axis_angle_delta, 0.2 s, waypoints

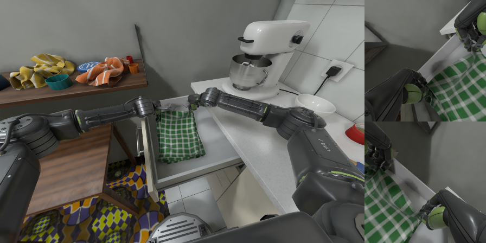R 629 -184 877, 20 3 -98, 96 17 21, 0, tips 19 40 124, 21 54 127, 7 49 126, -13 47 122, -28 49 109. L 623 7 875, 21 -5 -98, -96 17 -22, 0, tips 20 -58 119, 21 -71 125, 4 -49 123, -13 -59 122, -28 -61 109. Base. Head -12 45. Camera 103 -18 1332, 69 -15 -71, -21 -98 0

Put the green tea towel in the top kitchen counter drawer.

right position: 1.7 0.0 -1.8; rotation: 0.25 -0.79 0.56 3.4; thumb: 0.0 2.9 -1.5; index: -0.2 -2.1 -1.0; middle: -0.2 -0.9 -0.5; ring: 0.0 -0.1 0.0; little: 0.0 0.1 0.0
left position: 2.0 0.1 -1.8; rotation: -0.09 -0.79 0.61 2.5; thumb: 0.0 -1.6 -1.0; index: 0.0 1.4 -0.4; middle: 0.0 0.3 -0.2; ring: 0.0 0.0 0.0; little: 0.0 0.0 0.0
base: 0.1 0.0 0.0
head: -0.1 0.0
